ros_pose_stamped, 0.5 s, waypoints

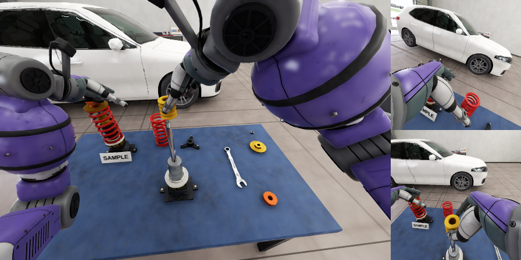R 441 122 1121, -6 55 -83, 99 10 -1, 22, tips 15 20 124, 15 68 125, 7 45 63, -10 44 56. L 528 343 1070, 58 -40 -70, -57 -82 0, 96, tips 15 12 123, 21 -106 124, 4 -106 125, -13 -107 122. Base. Camera 186 16 1266, 75 14 -65, 18 -98 0
right_pose: {position: {x: 0.4411, y: 0.1215, z: 1.1215}, orientation: {x: -0.643, y: -0.709, z: -0.191, w: 0.217}}
right_gripper: {position: 0.0218}
right_thumb: {thumb_x: 0.0153, thumb_y: 0.0197, thumb_z: 0.1242}
right_index: {index_x: 0.0154, index_y: 0.0683, index_z: 0.1250}
right_middle: {middle_x: 0.0065, middle_y: 0.0446, middle_z: 0.0632}
right_ring: {ring_x: -0.0103, ring_y: 0.0435, ring_z: 0.0557}
left_pose: {position: {x: 0.5282, y: 0.3427, z: 1.0697}, orientation: {x: 0.881, y: -0.277, z: 0.367, w: 0.114}}
left_gripper: {position: 0.0960}
left_thumb: {thumb_x: 0.0151, thumb_y: 0.0120, thumb_z: 0.1231}
left_index: {index_x: 0.0211, index_y: -0.1057, index_z: 0.1242}
left_middle: {middle_x: 0.0040, middle_y: -0.1062, middle_z: 0.1253}
left_ring: {ring_x: -0.0125, ring_y: -0.1069, ring_z: 0.1215}
base: {forward: 0.0000, left: 0.0000, turn_left: 0.000}

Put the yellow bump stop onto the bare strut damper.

right_pose: {position: {x: 0.4414, y: 0.1279, z: 1.0872}, orientation: {x: -0.642, y: -0.710, z: -0.194, w: 0.214}}
right_gripper: {position: 0.0063}
right_thumb: {thumb_x: 0.0159, thumb_y: 0.0344, thumb_z: 0.1213}
right_index: {index_x: 0.0171, index_y: 0.0550, index_z: 0.1214}
right_middle: {middle_x: 0.0065, middle_y: 0.0447, middle_z: 0.0632}
right_ring: {ring_x: -0.0103, ring_y: 0.0435, ring_z: 0.0556}
left_pose: {position: {x: 0.5285, y: 0.3423, z: 1.0696}, orientation: {x: 0.881, y: -0.277, z: 0.367, w: 0.114}}
left_thumb: {thumb_x: 0.0150, thumb_y: 0.0120, thumb_z: 0.1231}
left_ring: {ring_x: -0.0126, ring_y: -0.1069, ring_z: 0.1215}
base: {forward: 0.0000, left: 0.0000, turn_left: -0.001}
